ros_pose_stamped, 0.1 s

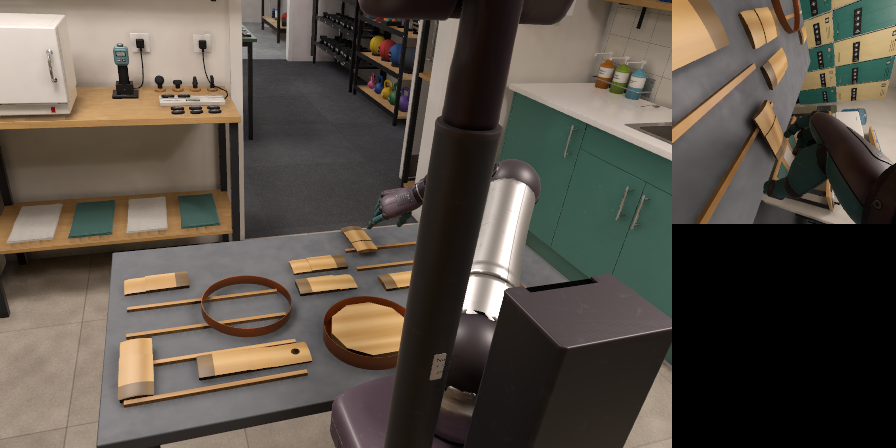R 740 -171 63, 58 1 -82, -1 100 1, 49, tips 15 2 125, 15 90 126, 6 43 74, -10 41 66, -21 39 60. Base. Camera -414 386 729, 83 -30 -47, -30 -95 7
pose: {position: {x: 0.7402, y: -0.1710, z: 0.0632}, orientation: {x: -0.002, y: 0.953, z: 0.007, w: 0.303}}
gripper: {position: 0.0494}
thumb: {thumb_x: 0.0154, thumb_y: 0.0025, thumb_z: 0.1246}
index: {index_x: 0.0151, index_y: 0.0902, index_z: 0.1257}
middle: {middle_x: 0.0063, middle_y: 0.0434, middle_z: 0.0740}
ring: {ring_x: -0.0102, ring_y: 0.0406, ring_z: 0.0661}
little: {little_x: -0.0211, little_y: 0.0392, little_z: 0.0597}
base: {forward: 0.0000, left: 0.0000, turn_left: 0.000}

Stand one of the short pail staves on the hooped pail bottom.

pose: {position: {x: 0.7565, y: -0.1272, z: 0.0715}, orientation: {x: -0.002, y: 0.950, z: 0.007, w: 0.311}}
gripper: {position: 0.0492}
thumb: {thumb_x: 0.0154, thumb_y: 0.0026, thumb_z: 0.1246}
index: {index_x: 0.0151, index_y: 0.0904, index_z: 0.1257}
middle: {middle_x: 0.0062, middle_y: 0.0440, middle_z: 0.0739}
ring: {ring_x: -0.0102, ring_y: 0.0406, ring_z: 0.0662}
little: {little_x: -0.0212, little_y: 0.0391, little_z: 0.0599}
base: {forward: 0.0001, left: -0.0002, turn_left: 0.000}
